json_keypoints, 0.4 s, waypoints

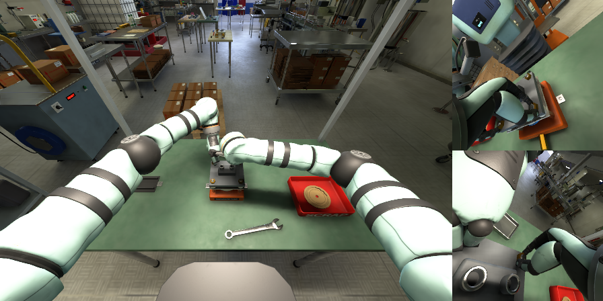R 506 -55 121, 1 0 -100, 91 -41 1, 4, tips 15 28 104, 13 52 105, 6 37 53. L 508 49 120, -1 -1 -100, 95 31 -1, 5, tips 14 -27 104, 13 -52 105, 6 -38 52. Base. Head 0 42. Camera 121 -1 597, 68 0 -73, 0 -100 0
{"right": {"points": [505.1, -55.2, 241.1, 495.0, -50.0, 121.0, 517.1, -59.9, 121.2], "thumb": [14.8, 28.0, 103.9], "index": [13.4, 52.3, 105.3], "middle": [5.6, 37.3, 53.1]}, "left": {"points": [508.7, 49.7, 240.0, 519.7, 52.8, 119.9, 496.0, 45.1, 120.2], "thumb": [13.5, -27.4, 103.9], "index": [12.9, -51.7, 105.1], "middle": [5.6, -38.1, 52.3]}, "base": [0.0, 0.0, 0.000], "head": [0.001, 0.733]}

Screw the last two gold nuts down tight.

{"right": {"points": [505.9, -54.5, 242.5, 492.2, -55.3, 122.5, 519.5, -55.8, 122.5], "thumb": [15.3, 25.4, 104.1], "index": [13.4, 54.6, 105.8], "middle": [5.6, 37.4, 53.1]}, "left": {"points": [507.4, 49.6, 242.0, 517.7, 58.8, 122.0, 496.8, 40.5, 122.0], "thumb": [14.1, -25.3, 104.3], "index": [12.9, -54.6, 105.5], "middle": [5.5, -38.1, 52.2]}, "base": [0.1, 0.0, 0.000]}
